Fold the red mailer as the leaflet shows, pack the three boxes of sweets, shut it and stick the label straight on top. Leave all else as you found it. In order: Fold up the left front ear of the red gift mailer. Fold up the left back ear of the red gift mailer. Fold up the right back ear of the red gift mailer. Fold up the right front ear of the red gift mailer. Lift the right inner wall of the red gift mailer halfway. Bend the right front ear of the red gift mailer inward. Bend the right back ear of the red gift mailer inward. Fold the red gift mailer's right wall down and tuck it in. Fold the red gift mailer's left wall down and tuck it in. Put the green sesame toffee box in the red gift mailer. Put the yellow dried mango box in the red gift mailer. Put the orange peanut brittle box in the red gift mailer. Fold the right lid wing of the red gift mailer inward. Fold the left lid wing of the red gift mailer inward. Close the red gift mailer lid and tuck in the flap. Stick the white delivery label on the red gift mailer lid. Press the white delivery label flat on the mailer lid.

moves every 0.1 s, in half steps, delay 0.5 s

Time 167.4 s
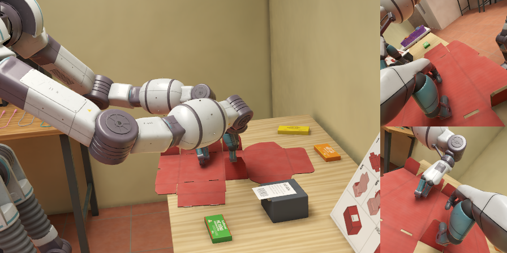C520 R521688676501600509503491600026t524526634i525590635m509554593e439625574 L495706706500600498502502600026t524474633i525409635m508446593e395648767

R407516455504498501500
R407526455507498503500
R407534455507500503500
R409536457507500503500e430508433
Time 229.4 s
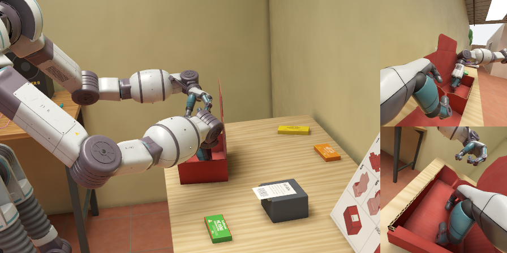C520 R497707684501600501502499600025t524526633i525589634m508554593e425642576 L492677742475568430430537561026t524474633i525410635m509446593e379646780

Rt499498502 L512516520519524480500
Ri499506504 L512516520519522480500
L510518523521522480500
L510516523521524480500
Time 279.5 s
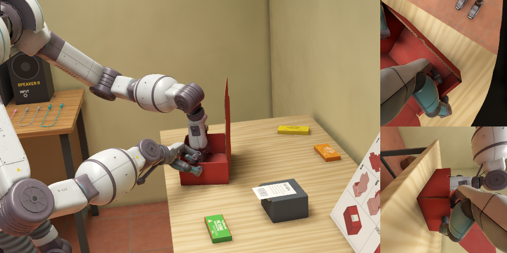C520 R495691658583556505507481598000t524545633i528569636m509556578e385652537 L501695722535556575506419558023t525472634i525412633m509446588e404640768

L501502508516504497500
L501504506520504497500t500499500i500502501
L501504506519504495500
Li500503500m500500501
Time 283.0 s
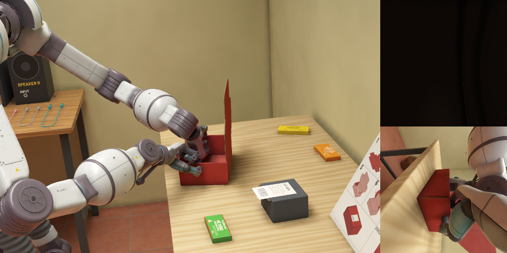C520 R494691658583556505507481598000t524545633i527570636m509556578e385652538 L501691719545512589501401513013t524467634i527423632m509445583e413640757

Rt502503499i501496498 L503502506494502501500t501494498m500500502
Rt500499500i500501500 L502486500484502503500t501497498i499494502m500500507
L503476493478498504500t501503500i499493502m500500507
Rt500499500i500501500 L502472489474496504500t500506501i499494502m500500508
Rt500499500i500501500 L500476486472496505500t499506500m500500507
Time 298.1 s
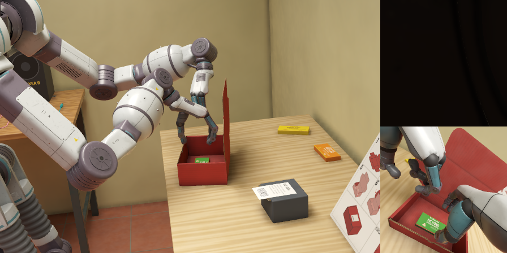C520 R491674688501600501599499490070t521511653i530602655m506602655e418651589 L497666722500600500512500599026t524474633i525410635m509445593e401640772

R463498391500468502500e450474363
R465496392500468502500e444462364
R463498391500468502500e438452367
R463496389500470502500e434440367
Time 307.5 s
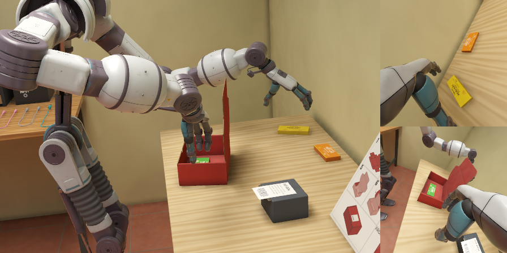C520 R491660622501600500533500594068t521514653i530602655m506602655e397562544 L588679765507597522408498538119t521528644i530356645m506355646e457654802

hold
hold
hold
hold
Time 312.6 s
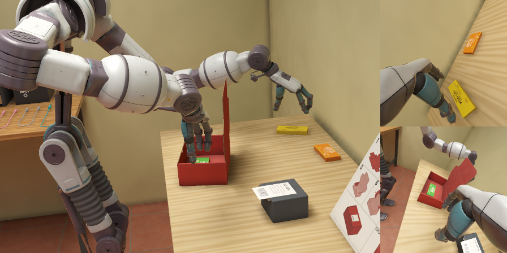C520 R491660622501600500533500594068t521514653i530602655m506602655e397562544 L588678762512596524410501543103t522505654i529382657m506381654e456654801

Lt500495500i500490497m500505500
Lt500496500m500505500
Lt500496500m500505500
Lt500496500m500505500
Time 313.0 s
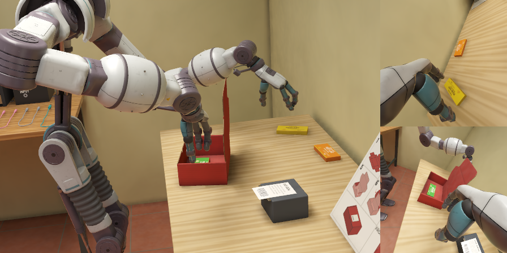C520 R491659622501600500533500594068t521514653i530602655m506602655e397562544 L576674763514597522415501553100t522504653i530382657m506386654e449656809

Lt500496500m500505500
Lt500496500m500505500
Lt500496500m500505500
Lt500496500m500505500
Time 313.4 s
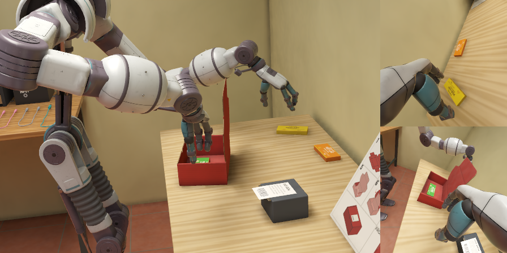C520 R491660622501600500533500594068t521514653i530602655m506602655e397562544 L577675763513597522415500553093t522498653i529378656m506392654e449656809

Lt500496500m500505500
Lt500496500m500505500
Lm500505500
Lt500497500m500505500
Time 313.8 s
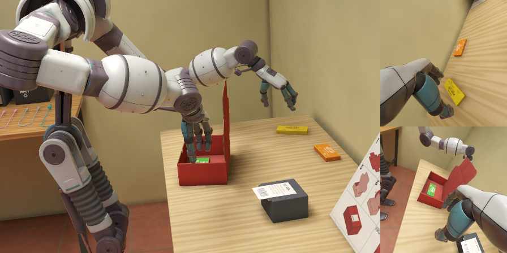C520 R491660622501600500533500594068t521514653i530602655m506602655e397562544 L577675763513597522415500553086t522494653i529377655m506398655e449656809

Lt500497500m500505500
Lt500497500m500505500
Lt500497500m500505500
Lt500497500m500505500
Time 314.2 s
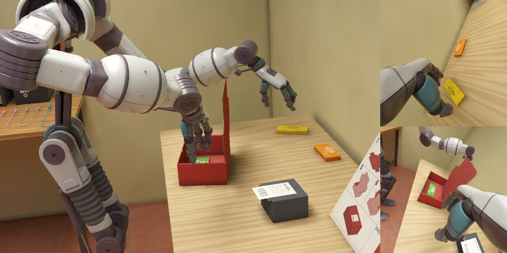C520 R491660622501600500533500594068t521514653i530602655m506602655e397562544 L577675763513597522415500553078t522489653i529377655m506404655e449656809

Lt500497500m500505500
Lt500497500m500505500
Lt500497500m500505500
Lt500497500m500505500
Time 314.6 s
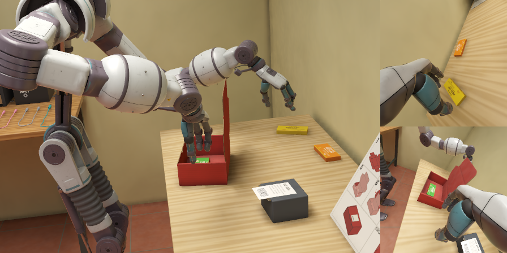C520 R491660622501600500533500594068t521514653i530602655m506602655e397562544 L577675763513597522415500553072t522486653i529377655m506410655e449656809

Lt500497500m500505500
Lt500497500m500505500
Lt500497500m500505500
Lt500497500m500505500
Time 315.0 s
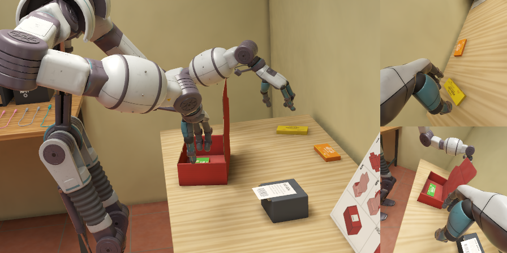C520 R491660622501600500533500594068t521514653i530602655m506602655e397562544 L577675763513597522415500553065t522482653i529377655m506417655e449656809

Lt500497500m500505500
Lt500497500m500505500
Lt500497500m500505500
Lt500497500m500505500
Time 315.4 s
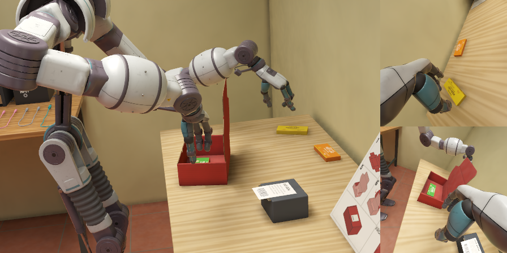C520 R491660622501600500533500594068t521514653i530602655m506602655e397562544 L577675763513597522415500553059t522479653i529377655m506423655e449656809

Lt499497500m500505500
Lt499497500
Lt500497500
Lt500496500
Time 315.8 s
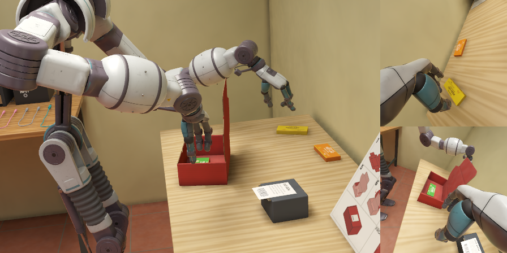C520 R491660622501600500533500594068t521514653i530602655m506602655e397562544 L577675763513597522415500553053t522476653i529377655m506429655e449656809

Lt500496500
Lt500496500
Lt500496500
Lt500496500
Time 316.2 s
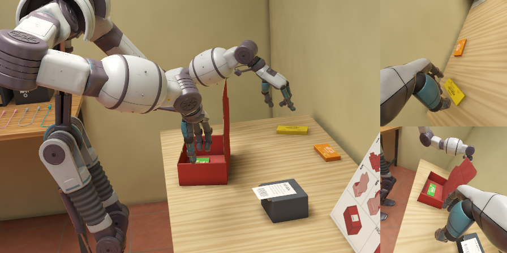C520 R491660622501600500533500594068t521514653i530602655m506602655e397562544 L577675763513597522415500553046t521472653i529377655m506435655e449656809

hold
Lt500497500
Lt500496500
hold
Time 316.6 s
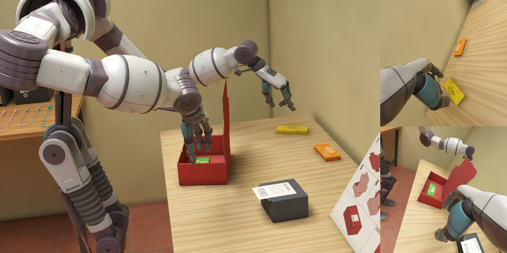C520 R491660622501600500533500594068t521514653i530602655m506602655e397562544 L577675763513597522415500553041t521467653i529377655m506435655e449656809

Lt500496500
Lt500497500
Lt500497500
Lt500497500
Lt499497500
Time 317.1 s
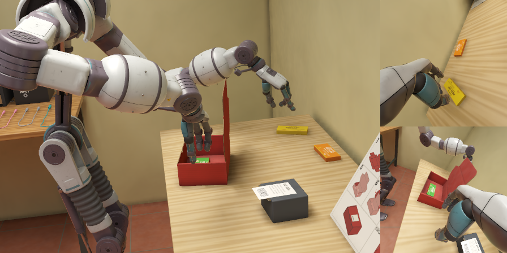C520 R491660622501600500533500594068t521514653i530602655m506602655e397562544 L577675763513597522415500553036t522463653i529377655m506435655e449656809

Lt499497500
Lt500497500
Lt500496500
hold
Lt500496500
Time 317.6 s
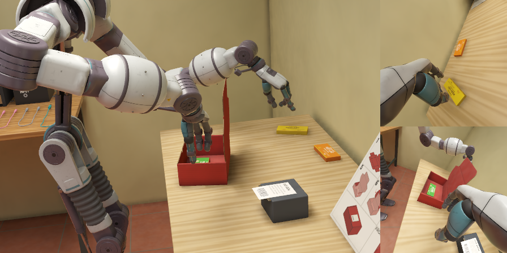C520 R491660622501600500533500594068t521514653i530602655m506602655e397562544 L577675763513597522415500553031t522457653i529376655m506435655e449656809

Lt500496500
Lt500496500
Lt500497498i501500500m500502499
Lt500499500i500496499m500500499
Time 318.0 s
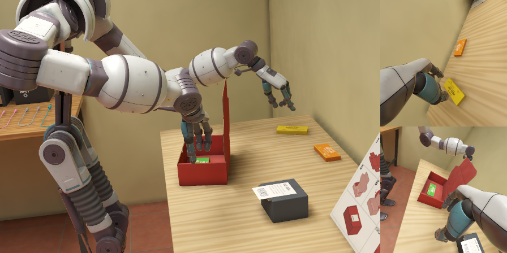C520 R491660622501600500533500594068t521514653i530602655m506602655e397562544 L577675763513597522415500553027t521453654i529376655m506435655e449656809

Li500499499
Li500499499
Li500502500m500500501
Li500504500
hold
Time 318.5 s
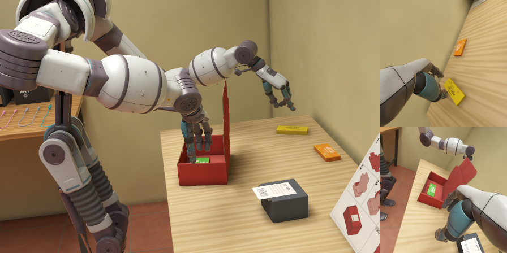C520 R491660622501600500533500594068t521514653i530602655m506602655e397562544 L577675763513597522415500553022t522448653i529377656m506436655e449656809

hold
Li500503500
hold
Li500503500
Li500503500
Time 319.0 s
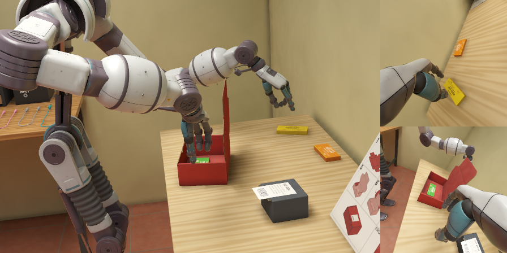C520 R491660622501600500533500594068t521514653i530602655m506602655e397562544 L577675763513597522415500553021t522449654i530378655m506436655e449656809

hold
Li500503500
hold
Lt500510500i501520501m500488500
Lt500515500i501527500m500482500
Lt501512499i500522499
Lt500516500i500508499m500486500
Lt500516500i500497500m500489500
Lt499517500i500492500m500489500
Lt500514500i500490500m500488500
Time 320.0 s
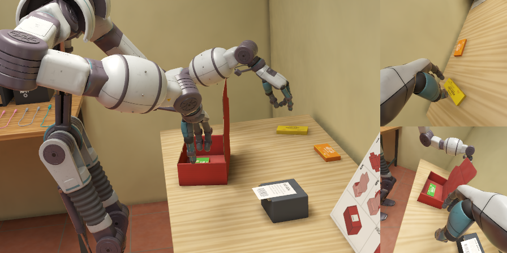C520 R491660622501600500533500594068t521514653i530602655m506602655e397562544 L577675763513597522415500553018t522450654i530391656m506434655e449656809

Lt500512500i500489500m500487500
Lt500512500i500489500m500487500
Lt500512500i500489500m500488500
L508504501498496500500t500498500i500502500m500502500
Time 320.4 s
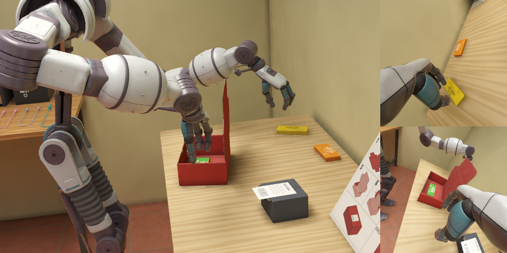C520 R491660622501600500533500594068t521514653i530602655m506602655e397562544 L577675763513597522415500553037t522470654i530411655m506413655e449656809

L531520501490484504500t500498500i500502500m500503500
L551534501483474507500t500500499i500500499m500500499
L557540500479472510500t500507500i500493500m500493500
L551546499481474507500t500510500i500490500m500490500
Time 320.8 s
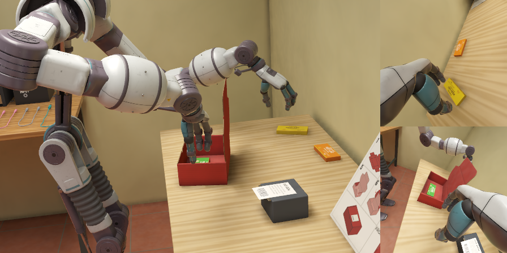C520 R491660622501600500533500594068t521514653i530602655m506602655e397562544 L577675763513597522415500553068t521486654i530398655m506398655e449656809

L536556500487480504500t500511500i500489500m500489500
L518570501494490501500t500511500i500489500m500489500
L508576501498496498500t500511500i500489500m500489500
L502574500t500510500i500491500m500489500
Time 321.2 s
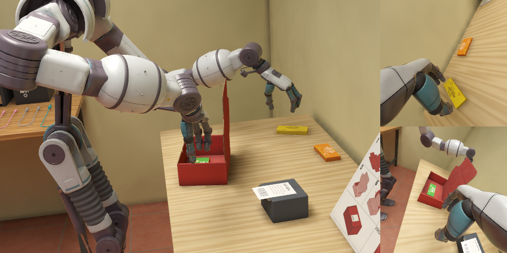C520 R491660622501600500533500594068t521514653i530602655m506602655e397562544 L582679763508598516410501543072t521488653i530396655m506396655e453656804

L498560500t500510498i500491498m500489499
L496542501502500500500t501511496i500491496m500488497
L498530500t501510494i499488494m500489495
L498516500t500514491i500487491m500487493
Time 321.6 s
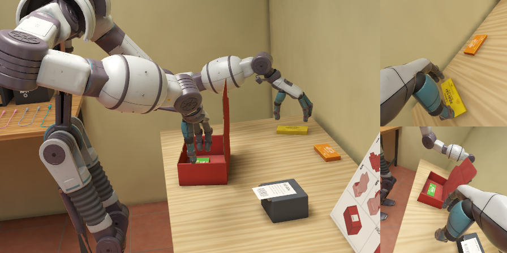C520 R491660622500600500533500594068t521514653i530602655m506602655e397562544 L591691762501600507405499530098t521501653i530383655m506383655e457655796

Lt500511493i500486490m500489494
Lt503503498i500491490m501492496
Lt501497502i500497497
Lt501497502i500503503
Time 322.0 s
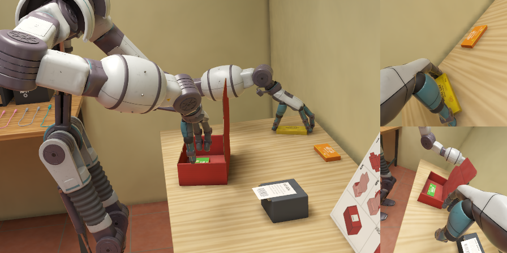C520 R491660622501600500533500594068t521514653i530602655m506602655e397562544 L591702762503600506404501529119t521517651i530368653m506369653e455657794

Li500502503m500498498
Lt499498500i500499500m500504502
Lt498496502i500501501m500506504
Li500505504
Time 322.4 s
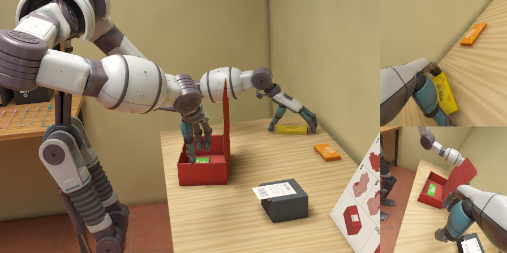C520 R491660622501600500533500594068t521514653i530602655m506602655e397562544 L591704762503600506404501529119t522529643i530355643m506356646e454658794

Li500506504m500506504
Li500507504m500507503
Li500507504m500508504
Lt501499500i500506503m500508503
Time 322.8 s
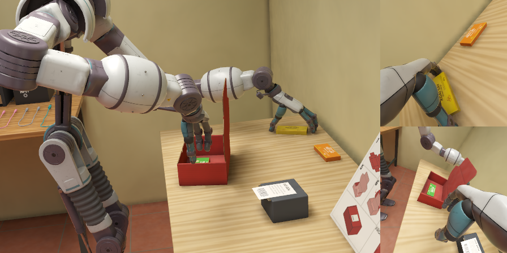C520 R491660622501600500533500594068t521514653i530602655m506602655e397562544 L591704762502600507404500530119t523526645i530356645m506354645e455657794

Lt501497501i500506503m500508503
Lt500497502i500507503m500508503
Lt500497502m500508503
Lt500496502i500506502m500508503
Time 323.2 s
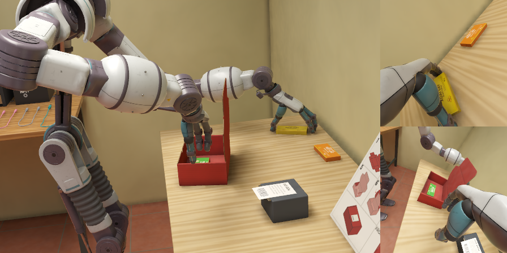C520 R491660622501600500533500594068t521514653i530602655m506602655e397562544 L591703762503600506404501530119t521523647i530361649m506357649e455657794

Lt500495503m500508503
Lm500508503
Lt500501499m500508502
Li501497499m500509502
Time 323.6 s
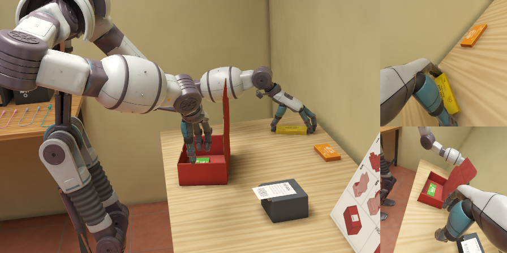C520 R491660622501600500533500594068t521514653i530602655m506602655e397562544 L591703762504600506405502530119t522520648i529367652m506361651e454658794

hold
hold
Li500499500
hold
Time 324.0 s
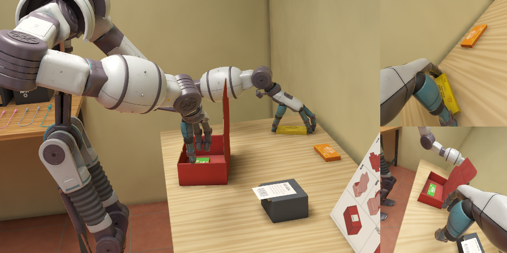C520 R491660622501600500533500594068t521514653i530602655m506602655e397562544 L591703762504600506405502530119t521518650i529371653m506363653e454658794

hold
Lm500504501
Lt500493502i500506502m500506501
Lt500485504i499511503m500509501
Lt500479505i499515504m500512502
